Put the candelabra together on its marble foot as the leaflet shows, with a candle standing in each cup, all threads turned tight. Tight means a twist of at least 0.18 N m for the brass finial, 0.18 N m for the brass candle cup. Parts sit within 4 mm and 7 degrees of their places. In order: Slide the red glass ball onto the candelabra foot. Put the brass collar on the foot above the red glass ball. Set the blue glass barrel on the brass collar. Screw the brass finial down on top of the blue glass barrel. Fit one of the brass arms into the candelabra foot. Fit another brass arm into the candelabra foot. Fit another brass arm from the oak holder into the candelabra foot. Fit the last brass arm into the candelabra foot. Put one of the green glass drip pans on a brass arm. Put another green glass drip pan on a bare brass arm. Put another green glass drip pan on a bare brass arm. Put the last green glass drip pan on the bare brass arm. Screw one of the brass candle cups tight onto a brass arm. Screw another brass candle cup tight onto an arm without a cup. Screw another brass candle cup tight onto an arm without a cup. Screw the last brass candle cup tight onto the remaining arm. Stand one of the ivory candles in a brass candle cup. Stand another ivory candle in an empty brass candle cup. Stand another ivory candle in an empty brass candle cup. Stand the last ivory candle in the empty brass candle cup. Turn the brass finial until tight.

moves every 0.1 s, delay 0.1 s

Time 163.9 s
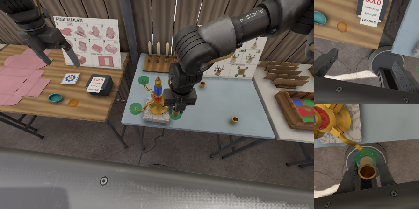C557 R520620319500600500597500525037e574521322 L409586353500600500599500488110e378501302

R500500500500433500500
R500500500500432500500
R500500499500433500500e496492497
R500500499500432500500
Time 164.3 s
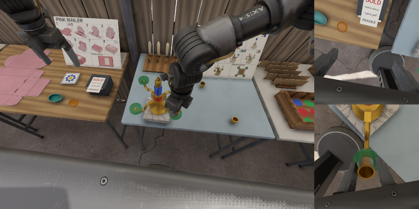C557 R520621319500600500542500591037e572519321 L409586353500600500599500488110e378501302

R500499500500433500500
R500500500500433500500
R500500500500433500500e496492497
R500500500500445500464
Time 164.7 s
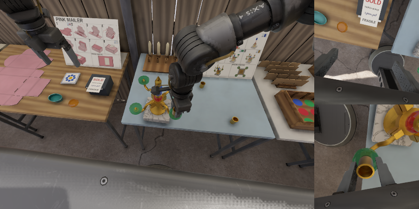C557 R520621319500600500456500590037e571516320 L409586353500600500599500488110e378501301

R501499500500469500500
R500500500
hold
hold
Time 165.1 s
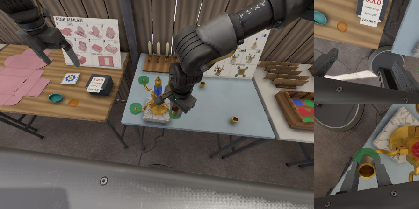C557 R520620319500600500434500575029e570515320 L409586353500600500599500488110e377501302

hold
R500500501500514500500
R500500501500537500500
R500500501500557500500e502505502
R500501500500566500500
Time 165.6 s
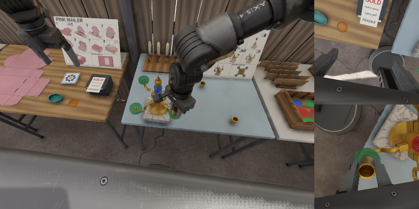C557 R520620319500600500458500591029e571516320 L409586353500600500599500488110e378501302

R500501500500568500500
R500501500500568500500
R500500500500568500500e501506502
R500500501500567499500
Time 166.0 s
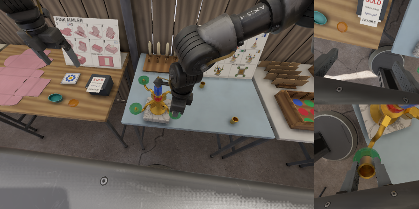C557 R520620319500600500543500590029e573519321 L409586353500600500599500488110e378501302

R500500500500568499500
R500501500500568500500
R500501500500567500500e502506502
R501501500500567500500
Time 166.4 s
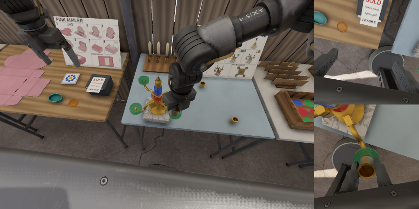C557 R520621319500600500597500523029e574522322 L409586353500600500599500488110e378501302

R500501500500567499500
R500501500500567500500
R500500500500567500500e502507502
R500500501500567500500
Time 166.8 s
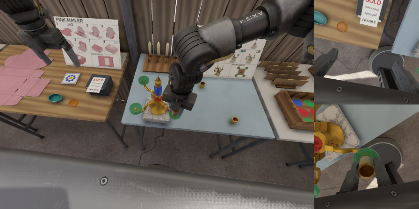C557 R520621319500600500579501439029e575525323 L409586353500600500599500488110e378501302

R500500501500567499500e498503501
R500501500500567500500
R500501500500567500500
R500501500500567500500
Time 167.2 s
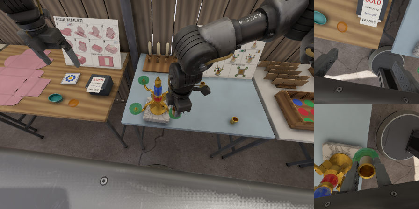C557 R520621319500600501503501400029e576527323 L409586353500600500599500488110e378501302

R500501500499567500500e500504501
R500501500499568500500
R500501500500555500500e499498500
R500501500500530500500
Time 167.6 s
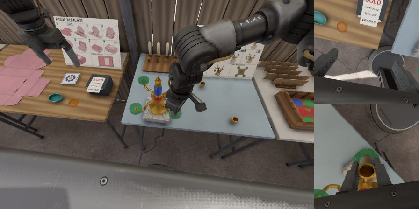C557 R520621319500600500425500434029e576528324 L409586353500600500599500488110e378501302

R500500501500510500500
hold
hold
hold
